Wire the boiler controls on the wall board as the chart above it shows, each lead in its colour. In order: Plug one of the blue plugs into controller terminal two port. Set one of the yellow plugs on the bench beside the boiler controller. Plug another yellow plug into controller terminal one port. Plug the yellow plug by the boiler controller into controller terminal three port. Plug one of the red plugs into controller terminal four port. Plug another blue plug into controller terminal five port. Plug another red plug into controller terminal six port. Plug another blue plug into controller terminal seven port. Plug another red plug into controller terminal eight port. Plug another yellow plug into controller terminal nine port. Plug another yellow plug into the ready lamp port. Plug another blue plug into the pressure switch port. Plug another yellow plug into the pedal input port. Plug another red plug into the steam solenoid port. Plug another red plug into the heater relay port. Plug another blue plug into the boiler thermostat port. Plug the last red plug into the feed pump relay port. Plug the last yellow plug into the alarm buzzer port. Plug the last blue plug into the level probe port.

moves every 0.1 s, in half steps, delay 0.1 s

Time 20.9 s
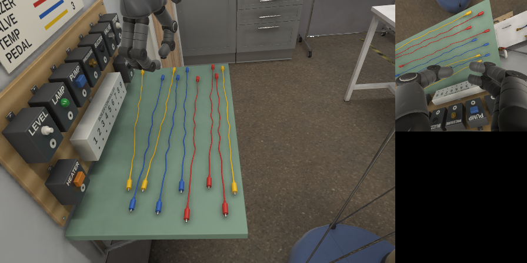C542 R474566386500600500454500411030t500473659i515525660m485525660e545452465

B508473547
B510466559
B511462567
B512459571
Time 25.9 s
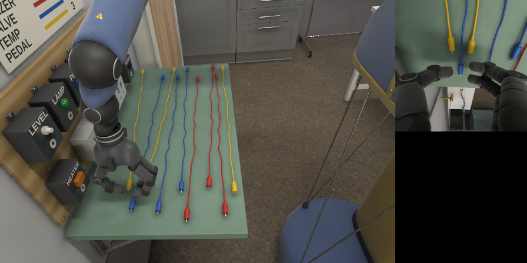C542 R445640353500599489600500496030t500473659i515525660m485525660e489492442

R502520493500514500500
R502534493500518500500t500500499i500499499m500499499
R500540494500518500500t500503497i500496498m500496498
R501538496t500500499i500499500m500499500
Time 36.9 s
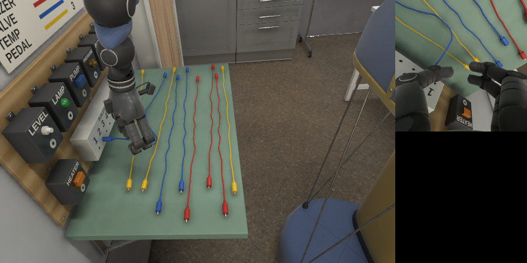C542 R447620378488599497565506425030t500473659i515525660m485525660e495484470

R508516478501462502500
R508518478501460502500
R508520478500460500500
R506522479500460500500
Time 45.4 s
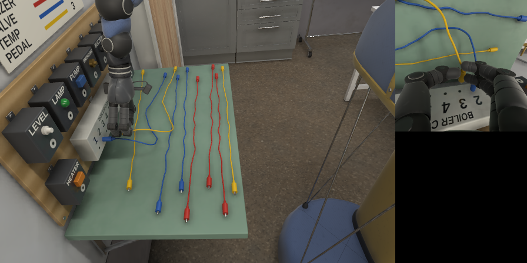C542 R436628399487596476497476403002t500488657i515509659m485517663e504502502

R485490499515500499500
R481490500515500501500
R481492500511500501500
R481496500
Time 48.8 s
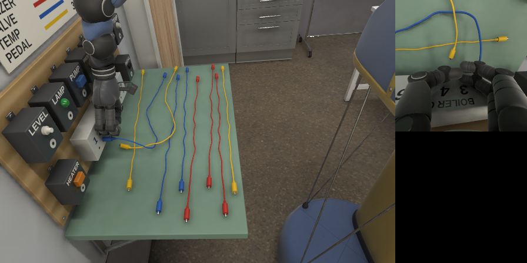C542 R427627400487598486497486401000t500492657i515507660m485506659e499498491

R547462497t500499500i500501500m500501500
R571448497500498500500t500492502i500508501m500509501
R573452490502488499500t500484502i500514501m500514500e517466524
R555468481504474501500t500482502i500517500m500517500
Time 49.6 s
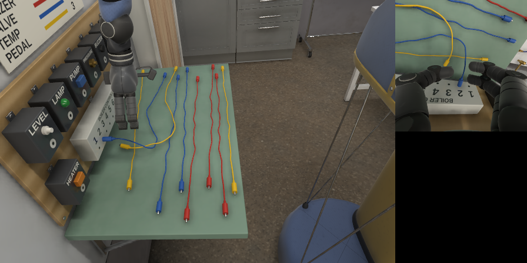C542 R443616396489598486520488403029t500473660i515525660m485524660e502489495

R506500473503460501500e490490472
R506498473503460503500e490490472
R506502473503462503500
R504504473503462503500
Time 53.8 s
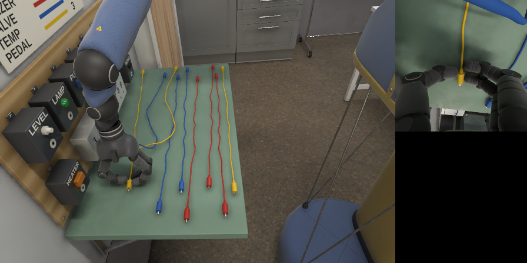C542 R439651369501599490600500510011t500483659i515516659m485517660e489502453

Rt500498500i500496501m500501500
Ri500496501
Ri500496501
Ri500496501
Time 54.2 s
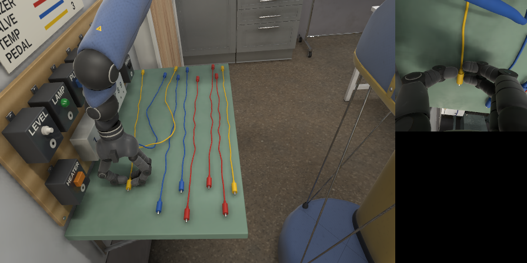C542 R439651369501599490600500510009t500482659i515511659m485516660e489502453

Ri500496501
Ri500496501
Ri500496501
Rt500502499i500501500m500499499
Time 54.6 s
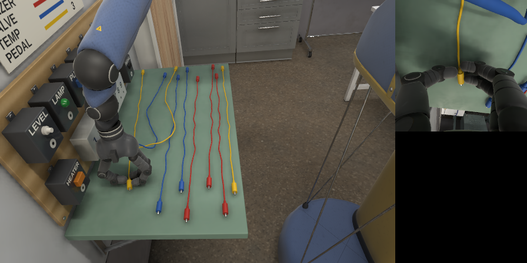C542 R439651369501599490600500509008t500481659i515506659m485517661e489502453

Rt500506498i500498499m500495498
Rt500511495i500495497m500492496
Rt500513493i500492496m500489495
hold
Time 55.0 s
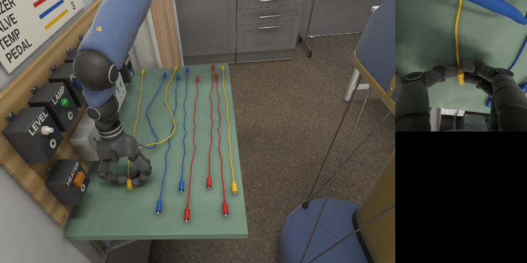C542 R439651369501599490600500509004t500484658i515505659m485516660e489503453

Ri500492496
Rm500489495
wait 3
R502496499
R502486499
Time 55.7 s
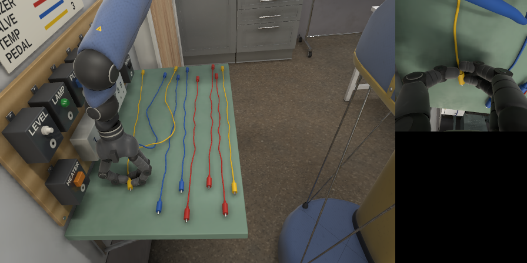C542 R439651369501599490600500510002t500485657i515504659m485516660e489503453

R501476497t500509495m500490495
R501468497t500507496i500495497m500492496
R502468499e502482499
R502480499e501490496
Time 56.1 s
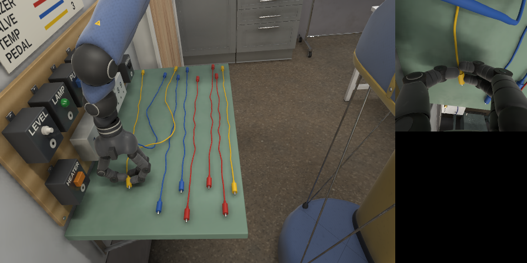C542 R439647369501599489600500510003t500485658i515504659m485516660e489500454

R502492499e499498492
Re499506496
hold
hold
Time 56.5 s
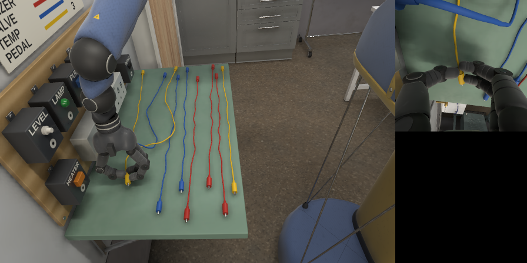C542 R439645369501599490600500510003t500485658i515504659m485516660e489498454

hold
R518484496
R533468497t500511494i500492496m500489495
R546452499503508501500
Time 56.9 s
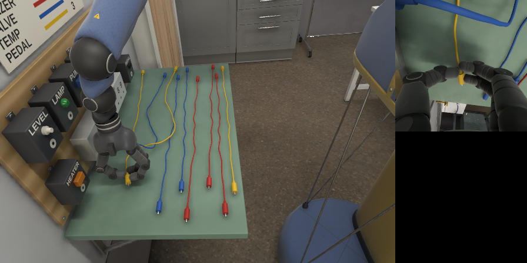C542 R440644369501599489600500510003t500485658i515504659m485516660e489497455

R551446502503518501500t500512494
R537450502503528503500t500513493i500491495m500487494
R513458508505534503500t500514492i500489494m500486493
R502470506505536503500t500516490i500487492m500484491e502490499
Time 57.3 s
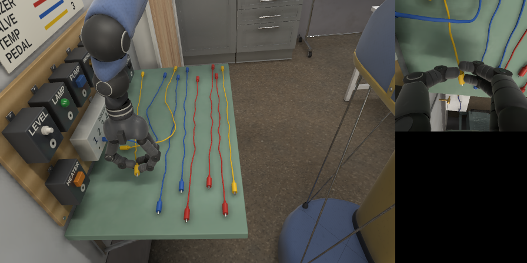C542 R449634370498600491600502497002t500486658i515504659m485516661e491490461

R502478506506538504500t500517490m500483491e501492496
R502482506506538504500e500496494
R502484506506538504500i500487492
R502488506506538504500t500517489
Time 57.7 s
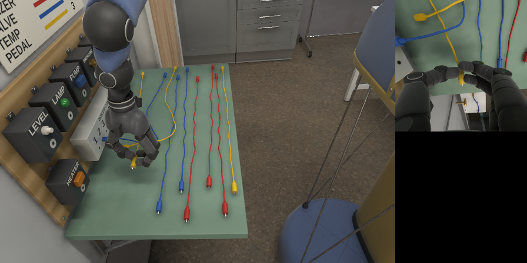C542 R449629371493600496595505470001t500486658i515504659m485516661e492488461

R502490506506538506500
R503492508506536506500
R502492506506536506500
R502494506506538506500
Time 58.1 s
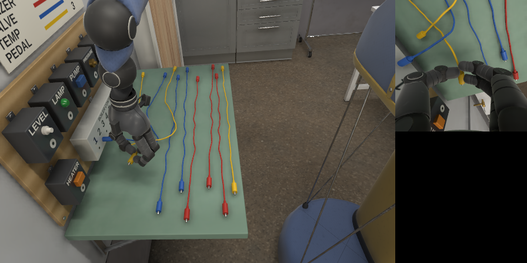C542 R449627373489599502583511445001t500486658i515504659m485516661e492488460

R502494506506538506500e495508479
R503496508506538504500
R501496508506538504500
R501496508508538506500e495506472
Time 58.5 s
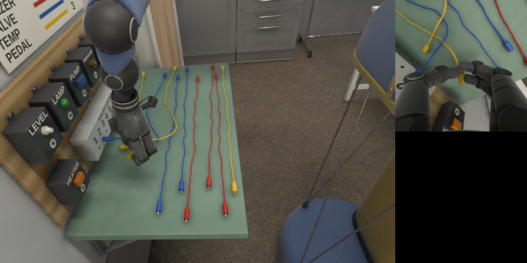C542 R449626375486599509564516425001t500486658i515504659m485516661e491489457

R502496506508536506500e495504466
R501494504506536506500
R502496506506538506500e498492463
R502496506506538506500e500476449
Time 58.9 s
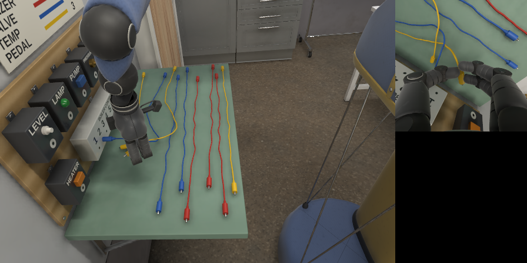C542 R448626377486597518541522411001t500486658i515504659m485516661e490490452

R502494506508538506500
R500494506508536506500e498498463
R494498506506536506500t500516491i500488493m500484492e501486453
R469502508506530506500t500513492i500490494m500486493e500496456
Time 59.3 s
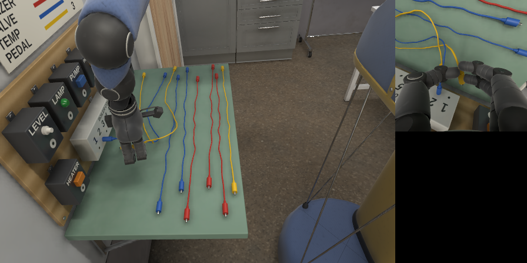C542 R448626379488596526514528405001t500486658i515504659m485516661e490486443

R450508508506522504500t500515491i500489493m500485492e496518463
R444512508t500514491e494528477
R453510505501504502500t500513492i500490494m500486493e496520480
R473502503e497514491
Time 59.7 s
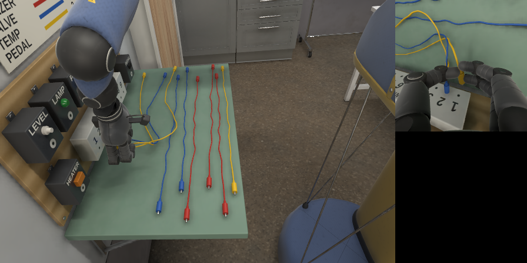C542 R439628381490595531497531405001t500486658i515504659m485516661e490487436

Re499508496
R503496497
hold
hold
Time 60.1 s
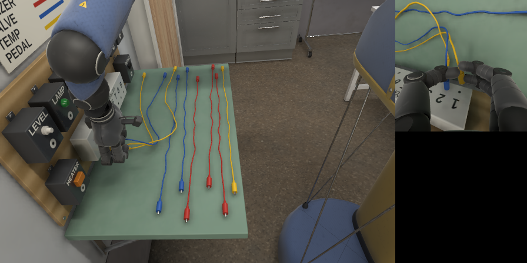C542 R436628382489594531496531405001t500486658i515504659m485516661e490488435

hold
hold
hold
hold
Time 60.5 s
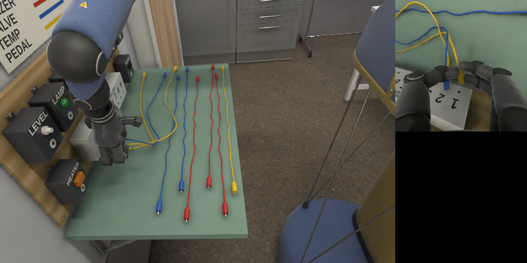C542 R436628382489594531497531405001t500486658i515504659m485516661e490488435

R497496499496506501500
R491496499495510504500
R485496501492516507500
R485496499490518508500
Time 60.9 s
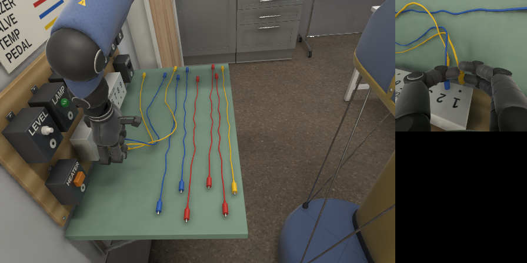C542 R435628382489595530493529405001t500486658i515504659m485516661e490488436

R481496500494514506500
R479498501497508503500
R480498498
R482498498
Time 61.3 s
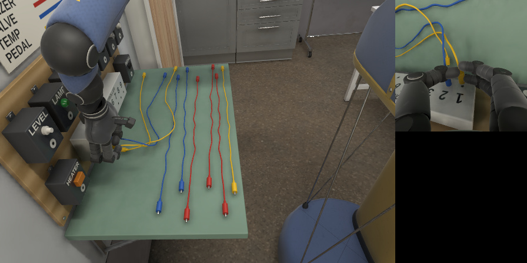C542 R430628382488596526482524405001t500486658i515504659m485516661e489490440

R483498499
R481496500t500515491i500489493m500485492
R481496500t500517489i500487492m500483491
hold
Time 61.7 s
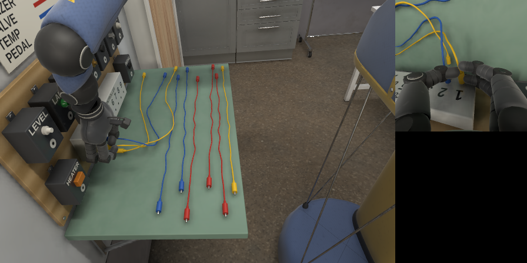C542 R428628382488596526482523405001t500486658i515504659m485516661e489491439

Rm500483490
hold
hold
hold
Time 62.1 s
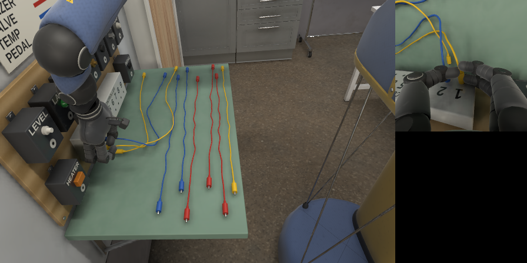C542 R427628382488596526482523405001t500486658i515503659m485515661e489491438

hold
hold
hold
hold
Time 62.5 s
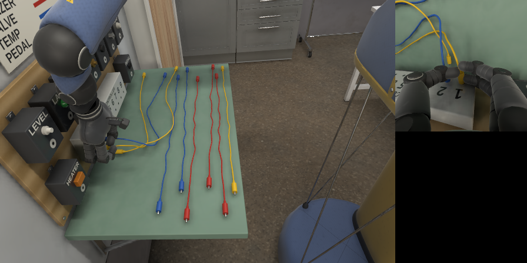C542 R427628382488596526482523405001t500486658i515503659m485515661e489491438

hold
hold
hold
R496496499m500483491
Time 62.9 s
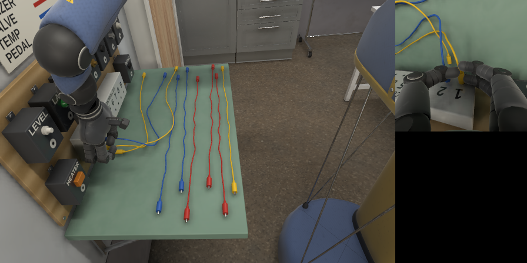C542 R427628382488596526482523405001t500486658i515503659m485515661e489491438

R500496500t500511493i500495495m500489493
R503496501t500499498i500509499m500499497
R501496504t500492500i500513500m500505499
R501494504t500491501i500516501m500505499
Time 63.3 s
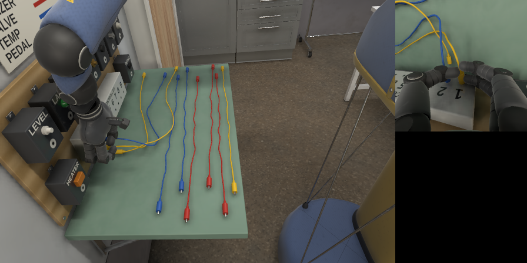C542 R427628382488596526481523405003t500485658i515506659m485516661e489491439

R505492503t500492502i500512502m500504500
R519488500t500497501i500506501m500503500e501490497
R534482495m500501500
R556466490t500501500m500499500
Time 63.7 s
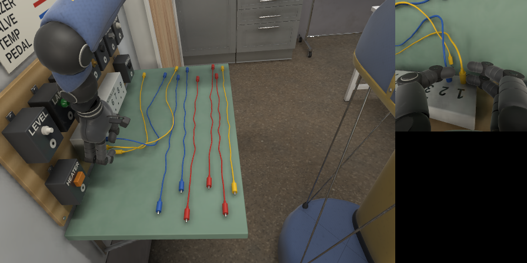C542 R428627383488596526482523405023t500476659i515521660m485522660e489490440

R573456490499498503500
R561458507493490511500
R541470526487482517500
R517484543484478522500
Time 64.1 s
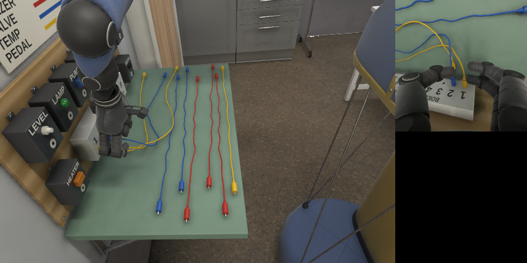C542 R440620382483596523484521404021t500477659i515521660m485521660e491482448

R501494546481476525500e525490618
R493502547481476525500
R491502547481478525500
R493506547481478525500
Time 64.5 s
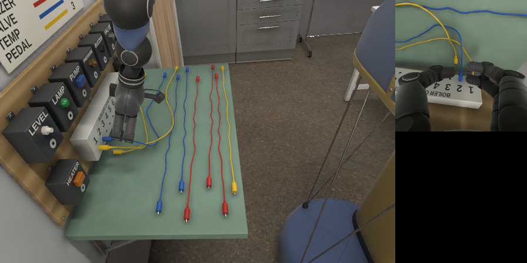C542 R441618391464593507498507400021t500477659i515521660m485521660e497478472

R493510549480476528500e547536638
R491514549480476528500e555548644
R491516549480476528500e561564642
R491520549480478528500
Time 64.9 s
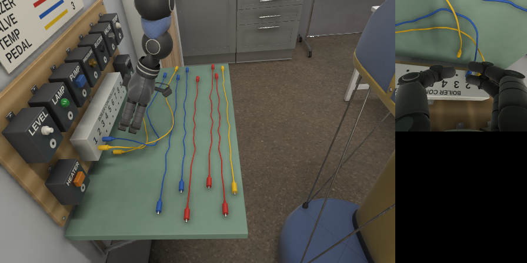C542 R439621401448584488515495401021t500477659i515521660m485521660e506485499

R491526549480478528500t500496500i500504500m500504500
R491534549479478530500t500491500i500509500m500510500
R488540546479478530500m500509500e572600600
R478558535484482527500
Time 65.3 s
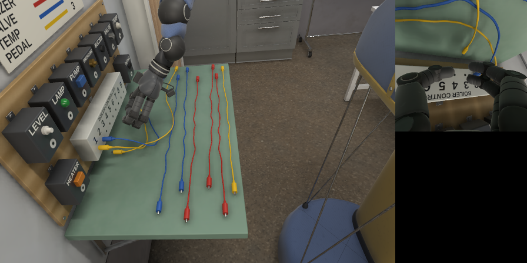C542 R437626411436570468531486406029t500473659i515525660m485525660e520501525

R463568510488486521500
R454566484491490511500e497596497
R448548465e490596484
R452528457e489582480
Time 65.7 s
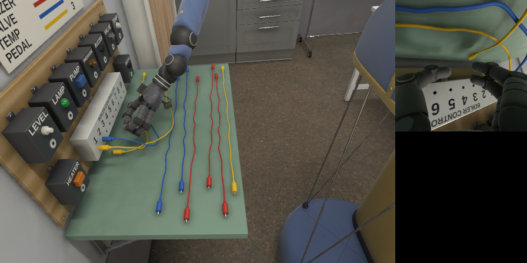C542 R430639414431558456543483411039t500468659i515530660m485530660e524519531

R460514457499500503500e480548471
R473508456
R481502456
R492506465
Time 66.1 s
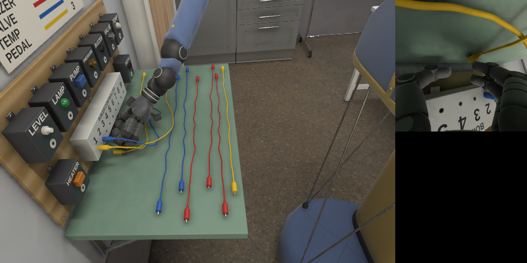C542 R421643405431557455543482412040t500468659i515530660m485530660e520530526

R497512473
R499518485
R496520493
R487512498
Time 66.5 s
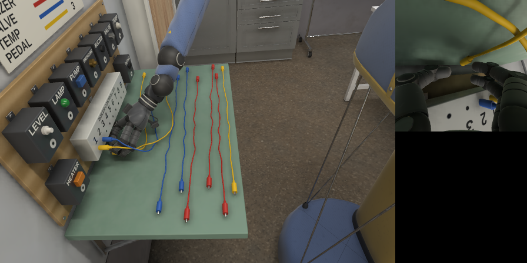C542 R420646400431556454544482412040t500468659i515530660m485531660e518533521

R480502498e489500485
R487498498e492498490
hold
hold
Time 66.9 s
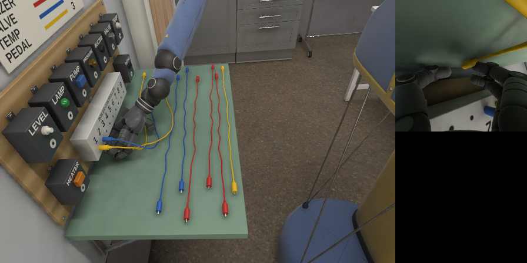C542 R416648399431556455544482412040t500468659i515530660m485531660e516534519

hold
hold
hold
R503496509
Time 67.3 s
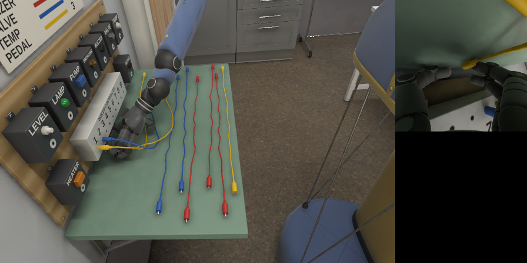C542 R416648400431557455543482412040t500468659i515530660m485531660e516534519

R504496520
R507496527
R509498527
R513498525
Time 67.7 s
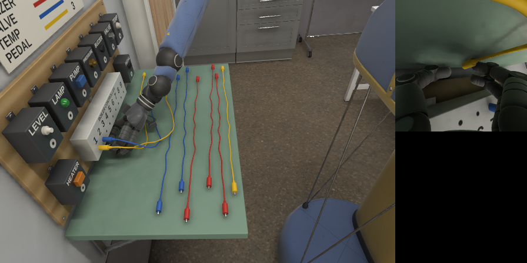C542 R417648404431557455543482412040t500468659i515530660m485531660e518533522

R515498525e511496515
R518496521
R518496523
R523498524
